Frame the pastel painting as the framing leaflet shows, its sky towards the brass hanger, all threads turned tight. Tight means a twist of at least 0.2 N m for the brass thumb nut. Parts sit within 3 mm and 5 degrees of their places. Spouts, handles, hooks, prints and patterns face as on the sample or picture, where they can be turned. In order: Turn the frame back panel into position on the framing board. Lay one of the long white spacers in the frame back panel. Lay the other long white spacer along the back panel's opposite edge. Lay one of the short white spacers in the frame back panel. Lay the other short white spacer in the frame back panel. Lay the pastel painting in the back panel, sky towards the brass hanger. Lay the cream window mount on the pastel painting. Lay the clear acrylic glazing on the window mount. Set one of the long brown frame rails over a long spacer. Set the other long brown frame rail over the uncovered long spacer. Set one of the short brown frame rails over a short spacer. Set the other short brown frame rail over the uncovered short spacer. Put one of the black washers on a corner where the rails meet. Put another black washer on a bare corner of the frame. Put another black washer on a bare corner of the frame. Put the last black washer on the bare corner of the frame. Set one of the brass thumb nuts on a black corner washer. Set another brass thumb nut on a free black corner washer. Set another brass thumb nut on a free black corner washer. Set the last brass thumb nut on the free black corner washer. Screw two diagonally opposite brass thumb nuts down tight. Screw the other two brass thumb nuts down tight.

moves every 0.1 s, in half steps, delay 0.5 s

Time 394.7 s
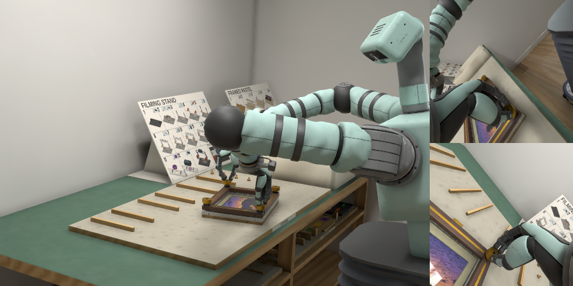C512 R514621702500600500411500546009t512529604i520550605m505550605e602559719 L535621643499600499447499415008t513471605i520449605m505452604e508558556

R504492499500450500500m500499500 L503492500501450502500i499504499
R504494499498410501500i500499500m500501500 L504494499500410500500i500499500m500501500
R504496499498394501500m500501500e566524559 L502496499500394500500t500501500m499503499e495466436
R503496500498394501500 L500498500501396502500
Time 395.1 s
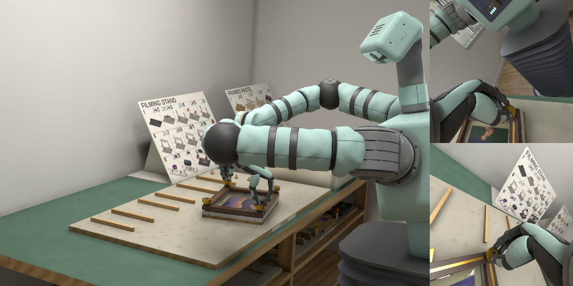C512 R514621702501600500467500594009t512529604i520549605m505550605e588555707 L535621642500600499403500475008t513471605i521450605m505452604e509567568

R503498500498402501500 L500498500501404502500
R503498500500410503500 L502498499502412499500
R501498502498414501500 L503498497502414499500
R500498500498416501500 L504498499500416500500e498508507
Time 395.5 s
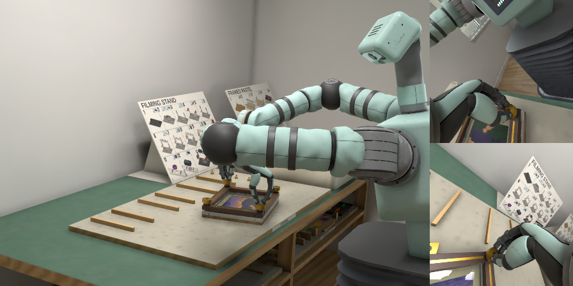C512 R514621701501600500441501581008t512529604i520551606m505549605e594556713 L535621643499600499415499448008t513470604i520453605m506447606e508565562

R502496499498412501500 L503496500501412502500
R502498499498404501500 L498496501503402500500
R502498499498396501500 L498496501503394500500
R502498499498392501500 L500496500501392502500
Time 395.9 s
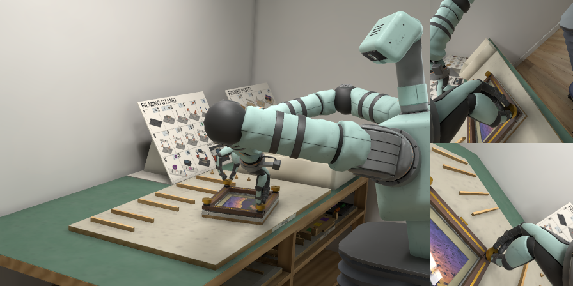C512 R514621701501600501402501519008t512529604i520550606m505549605e605561721 L535621643499600499472499404008t513471604i520451605m505450605e509552555

R502498496498406501500 L502496499500406503500
R503496495500446500500 L502496499500446503500
hold
R503494495503498500500
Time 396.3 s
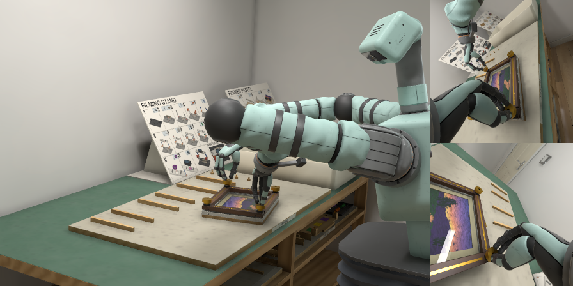C512 R514620702501600501412501453008t512529604i520550606m505549605e606569722 L535621643501600499539499408008t513471604i520451605m505450605e509553559

R502496496
R502500499 L502500499
R502504499 L502506499
R503508497500514500500 L502508499500512500500
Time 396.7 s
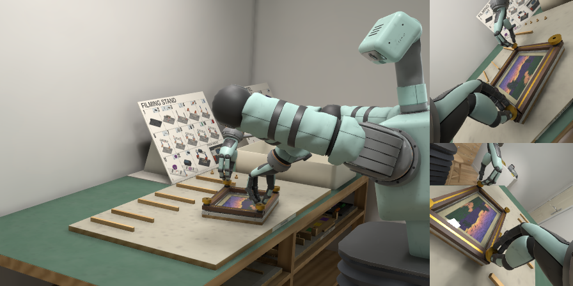C512 R514621702500600499457499410008t512529604i520550606m505549605e593575713 L535620643500600501586500449008t513471604i520451605m505450605e513548576

R503504497500554500500e543494535 L502504499499554498500
R502504499502592499500i500501500 L500504497499590498500i500499500e473542410
R502504499502606499500 L499504496500604500500
R503504500500604500500 L499504496500606500500t500497500i500501500m500501500
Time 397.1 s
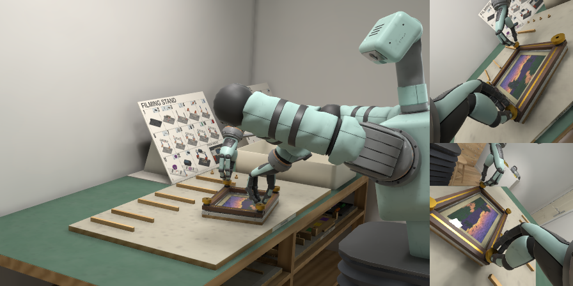C512 R514621702500600500458500409008t512529604i520550606m505549605e593575712 L535620643500600500586501450008t513471604i520451605m505450605e513548576

R503504500500598503500 L500506497499600498500t500493498i499503499m500503499
R504504499500592503500 L499506498499594498500t501489496i499506498m500506497
R504504499498588501500 L497504500500588500500t501492497i499505499m500504498e498508491
R502504499500586500500i500501500 L496504498501586502500t499506502i500499501m500497501e494542500
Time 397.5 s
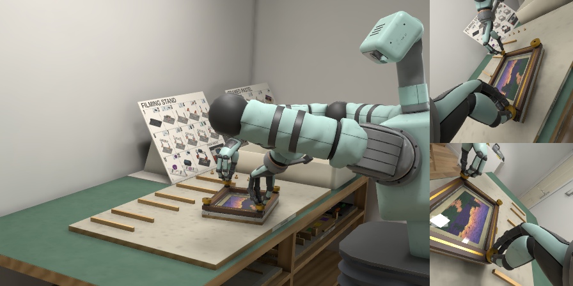C512 R514621701501600501427501431008t512529604i520549605m505549605e601572719 L535621643500600500563500422007t513471604i520451605m505451605e510553566

R500504500500590500500 L497502500500590500500
R500504500500598500500m500501500 L499504498500598497500i501497502
R502504499500604500500 L502504499500604497500i501497501
R502504499500608500500i500502501e424484433 L503504500502608499500i501497501
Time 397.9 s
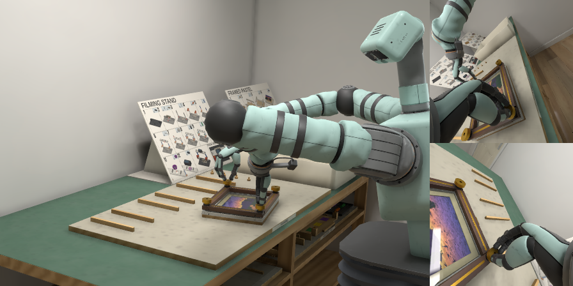C512 R514621701500600501400500499008t512529604i520549605m505549605e606561722 L535621643500600499492499400000t513465603i520451604m505453604e509553555

R504500499502592499500m500501501 L503502500500592500500t500503501
R504494499502548499500 L501496502500550500500i501496501
R503492500500498500500i500502501 L501492502500498500500
R503492500500444500500 L504492499501444502500
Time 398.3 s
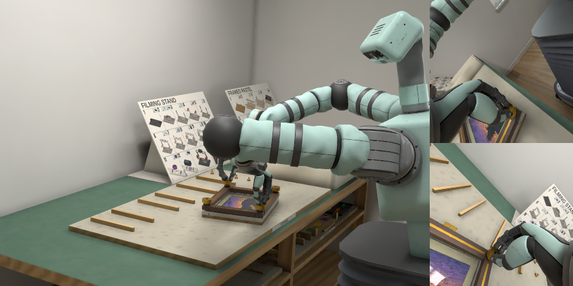C512 R514621701500600500423500563008t512529604i520549605m505549605e598556716 L535621643499600499430499428005t513469604i519452605m505451605e508563558

R506494498500408500500i500499500 L506494498500408503500t500500499i500501500e491476431
R506494498500394500500 L503496497501394502500
R503496500498394501500 L502496499501394502500i499502499
R500498500498402501500m500499500e548524535 L500498500502402499500
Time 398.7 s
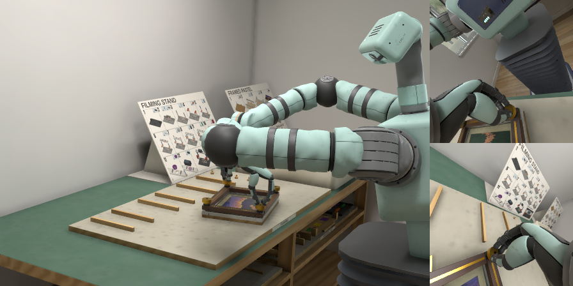C512 R514621701500600500473500596009t512529604i520550605m505550605e587553705 L534621643500600500402500482007t513471605i520450605m505451605e509568570

R501500502498408501500 L500498500502410499500
R503498500498410501500 L503498497500412500500
R503496500498410501500 L504498499500412500500e498510510
R500498500498408501500 L501496502503406500500
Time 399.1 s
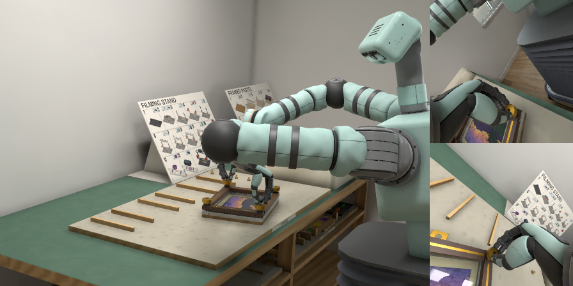C512 R514620701501600500425501566009t512529604i520550606m505550606e598556716 L535621643499600499429499430009t513472604i520449606m505451605e508563558

R499498498498400501500 L498496501503398500500
R502498499498394501500 L500496500501394502500
R502498499498392501500 L503496500500392503500
R502500496498416501500 L503500500500416503500
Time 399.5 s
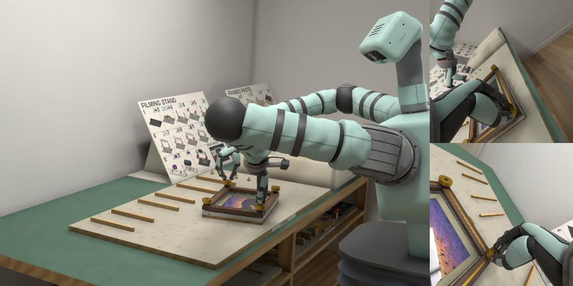C512 R514621701501600501400501500008t512529604i520550606m505549606e607561722 L535621642500600498491498400008t513472604i520450605m505451605e509551555

R503506495500460500500 L502506499500460503500
R503506495503514500500 L500506497500514500500
R503504497504568499500m500501500e552488542 L502504496499566498500
R502504499502598499500 L500504497497596500500t500500501e474538409
